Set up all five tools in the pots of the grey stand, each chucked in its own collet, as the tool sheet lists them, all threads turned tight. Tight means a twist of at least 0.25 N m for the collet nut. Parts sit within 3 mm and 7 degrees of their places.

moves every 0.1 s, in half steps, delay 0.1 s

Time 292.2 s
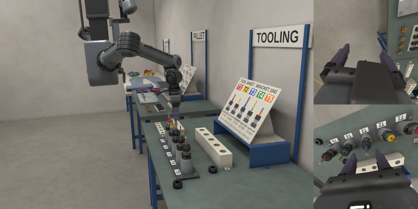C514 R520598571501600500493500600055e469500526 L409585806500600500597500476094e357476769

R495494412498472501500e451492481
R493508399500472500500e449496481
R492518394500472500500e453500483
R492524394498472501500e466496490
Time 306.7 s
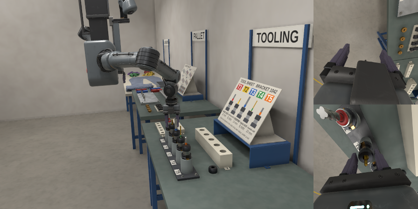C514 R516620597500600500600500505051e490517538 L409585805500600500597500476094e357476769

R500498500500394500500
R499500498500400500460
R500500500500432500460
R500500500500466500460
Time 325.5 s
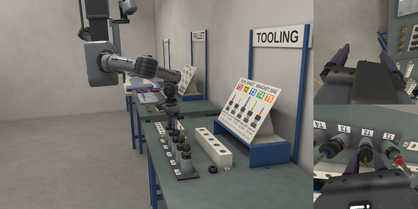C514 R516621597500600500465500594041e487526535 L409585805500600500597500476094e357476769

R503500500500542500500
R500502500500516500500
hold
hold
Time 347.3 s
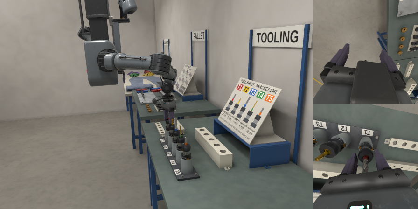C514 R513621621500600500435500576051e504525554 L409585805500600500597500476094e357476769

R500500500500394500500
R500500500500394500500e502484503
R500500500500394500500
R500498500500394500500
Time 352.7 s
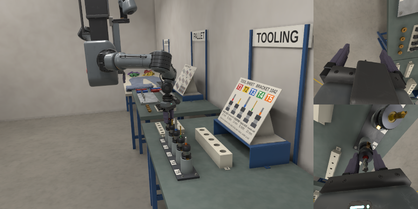C514 R512621622500600500427500431041e504523555 L409585806500600500597500476094e357476769

R503500498500606500500
R502500499499606498500e500506500
R502500499499606498500e504490505
R502500499500606500500
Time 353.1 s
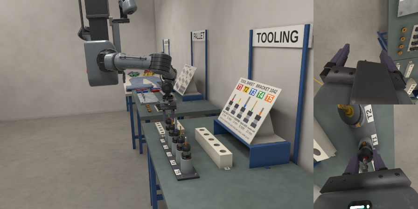C514 R512621622500600500401500515041e504524555 L409585806500600500597500476094e357476769

R502500499502606499500e498500497
R502500499500606497500
R502500499500606500500
R500500500500600500511
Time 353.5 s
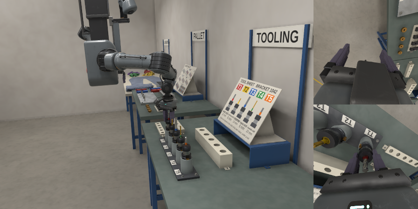C514 R513621622500600500443500582041e504525554 L409585806500600500597500476094e357476769

R500500500500570500500
R500500500500536500500
hold
R499500498500502500500
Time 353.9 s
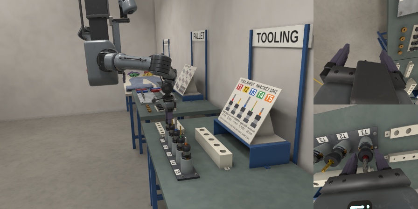C514 R513621621500600500484500599052e503527554 L409585805500600500597500476094e357476769

hold
R500500500
hold
hold
hold
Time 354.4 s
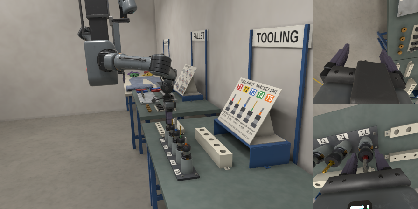C514 R513621621500600500484500599052e503527554 L409585806500600500597500476094e357476769

R500500500500456500500e504486505
R500500500500410500500
R500500500500396500500
R500500500500396500500
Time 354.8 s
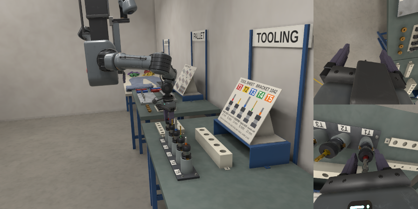C514 R513621621500600500436500577052e504525554 L409585805500600500597500476094e357476769

R500500500500396500500e502486503
R500500500498396501500
R500498500500396500500
R500500500500396500500
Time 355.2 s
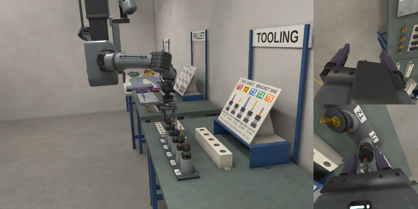C514 R513621621500600500402500518052e504523555 L409585805500600500597500476094e357476769

R500500500500394500500e504484505
R501500502500396500500
R500500500500396500500
R499500498500396500500
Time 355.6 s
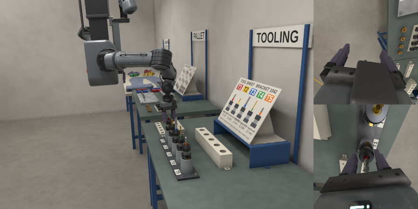C514 R513621621500600500425500434052e505520556 L409585806500600500597500476094e357476769

R500498500500394500500e503486508
R501500502500394500500
R500500500500396500500
R500500500500396500500e503484508
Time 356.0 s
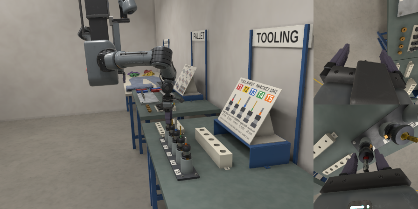C514 R513621621500600500496500400052e505518557 L409585806500600500597500476094e357476769

R500500500500396500500
R500500500500396500500
R500500500500396500500
R500500500500396500500e502486506
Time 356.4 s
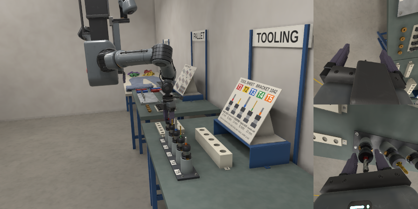C514 R513621622500600500568500427052e506515559 L409585805500600500597500476094e357476769

R500500500500394500500
R500500500500396500500e499506498
R499500498500396500500
R499500498500396500500
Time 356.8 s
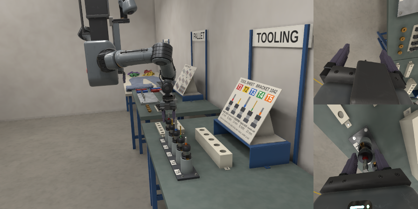C514 R512621621500600500600500499052e506514559 L409585805500600500597500476094e357476769

R501498502500396500500
R500500500498394501500e501506502
R500500500498394501500
R500502500500402500460
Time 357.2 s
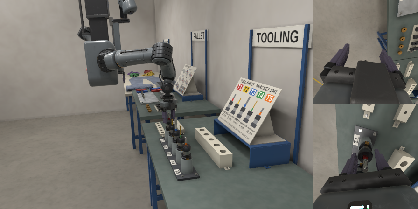C514 R513621621500600500577500564052e506514559 L409585806500600500597500476094e357476769

R500500500500434500460
R500500500500466500460
hold
R500500500500498500460
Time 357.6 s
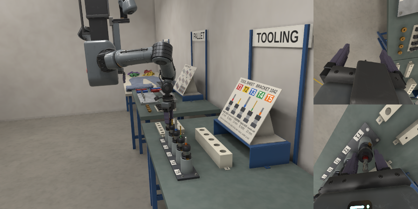C514 R513621621500600500543500590041e506513559 L409585805500600500597500476094e357476769

R500500500500500500490
R500500500500500500490
R500500500500500500490
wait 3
R500500500500544500500
R500500500500588500500
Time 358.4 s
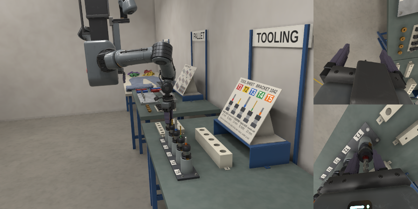C514 R513621621501600500547500588041e506514559 L409585805500600500597500476094e357476769

R500500500500602500500e499506496
R501500502500602500500
R501500502500602500500
R501500502502604499500
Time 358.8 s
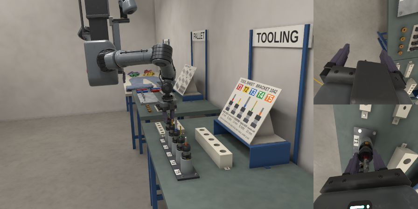C514 R512621621500600499592500540040e506515558 L409585805500600500597500476094e357476769

R501500502502604499500
R501500502502602499500e498508497
R503500500500602500500
R503500500500604500500
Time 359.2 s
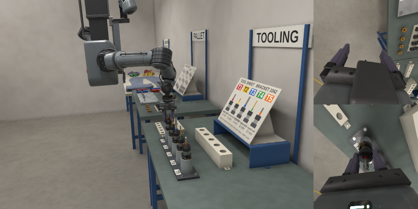C514 R512621621500600500593500463040e505518557 L409585805500600500597500476094e357476769

R503500500502604499500
R503500500500604497500
R503500500500604500500e500508497
R503500500500602500500
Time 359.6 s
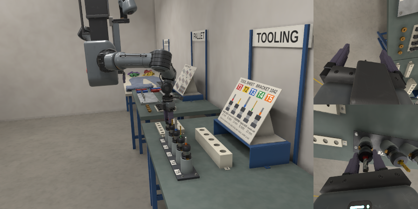C514 R512621621500600500530500404040e504522555 L409585805500600500597500476094e357476769

R503500500500604500500
R503500500499604498500
R504500499499602498500e500506500
R504500499502602499500
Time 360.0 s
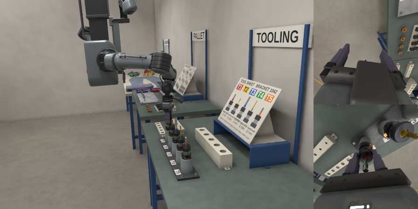C514 R512621622500600500462500408040e504524555 L409585806500600500597500476094e357476769

R504500499502604499500
R503500500499604498500e504496505
R502500499499604498500e505486506
R503500498500602500500
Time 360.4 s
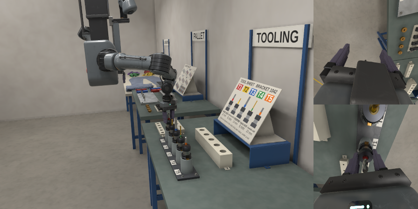C514 R512622622500600500404500471041e504524555 L409585806500600500597500476094e357476769

R503500498500604500500e499502498
R502500499499602498500
R502500499499590498500
R502500499500578500500e502490503
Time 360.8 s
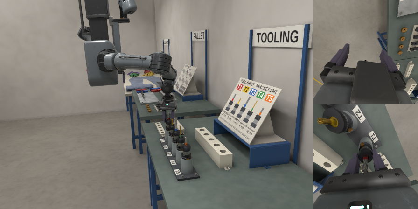C514 R512622622500600500408500538041e504525555 L409585806500600500597500476094e357476769

R502500499502576499500
R502498499500570500500e500496500
R502500499500544500500
hold
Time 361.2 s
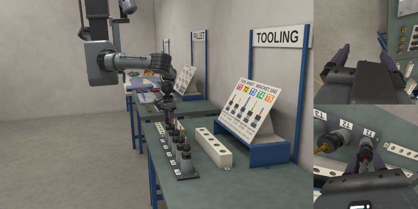C514 R512621621500600500445500583041e504524555 L409585805500600500597500476094e357476769

hold
hold
R500500500499502498514
hold
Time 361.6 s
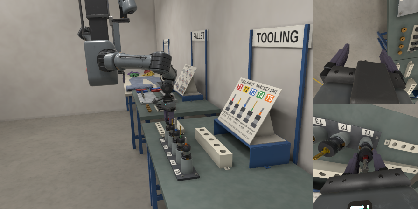C514 R513621622500600500448500585041e504524555 L409585806500600500597500476094e357476769

hold
hold
R500500500
hold
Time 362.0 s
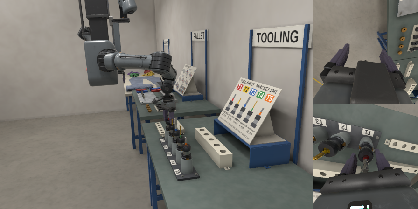C514 R513621621500600500448501585055e504524555 L409585805500600500597500476094e357476769

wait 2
R500478500500496500515
R500454500500494500500e498460497
R502430499500494500500e496434498
R500412500500492500500e492420499
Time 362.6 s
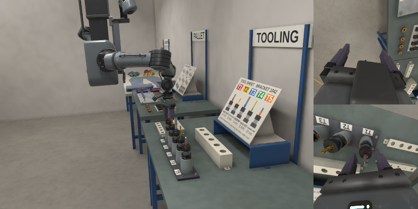C514 R513615621500600500446500584055e504520555 L409585806500600500597500476094e357476769

R500406500500490500500e485414496
R500412500498492501500e483418500
R500426500500492503500e481432501
R500440500500492503500e481444501
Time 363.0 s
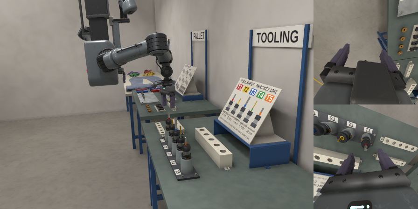C514 R513595622501600500440501580070e501502554 L409585805500600500597500476094e357476769

R500460500500494500500e487466499
R500478500500494500500e493484500
R500490500
hold
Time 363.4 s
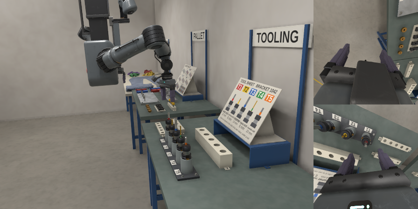C514 R513587621500600500436500577070e498494554 L409585805500600500597500476094e357476769

hold
hold
hold
hold
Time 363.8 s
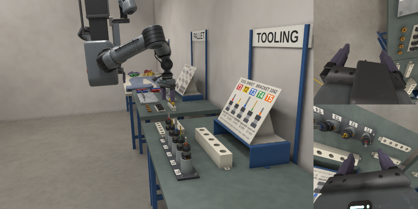C514 R513587621500600500436500577070e498494554 L409585805500600500597500476094e357476769

hold
hold
hold
hold
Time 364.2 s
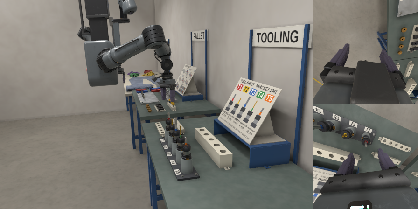C514 R513587621500600500436500577070e498494554 L409585805500600500597500476094e357476769

done
